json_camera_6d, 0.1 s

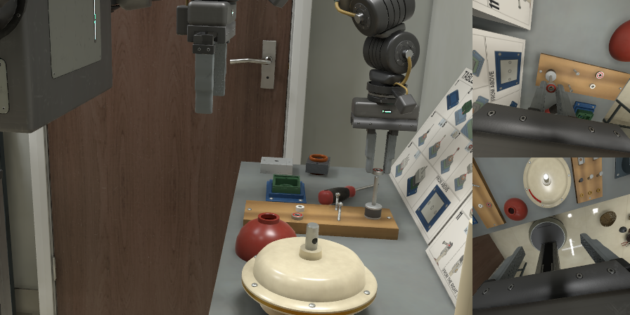R -33 -83 800, -4 96 29, -11 28 -95, 110. L 259 15 1103, -4 96 29, -100 -6 6, 20. Base. Camera 444, 4 -96 -29
{"right": {"position": [-0.033, -0.083, 0.800], "rotation": [0.993, 0.067, -0.093, -0.108, 0.281, -0.954], "gripper": 0.110}, "left": {"position": [0.259, 0.015, 1.103], "rotation": [-0.078, 0.284, -0.956, -0.996, -0.058, 0.064], "gripper": 0.020}, "base": [0.000, 0.000, 0.000]}

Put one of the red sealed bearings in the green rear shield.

{"right": {"position": [-0.033, -0.083, 0.801], "rotation": [0.993, 0.067, -0.093, -0.108, 0.280, -0.954], "gripper": 0.110}, "left": {"position": [0.259, 0.022, 1.109], "rotation": [-0.079, 0.284, -0.956, -0.996, -0.059, 0.065], "gripper": 0.000}, "base": [0.000, 0.000, 0.000]}
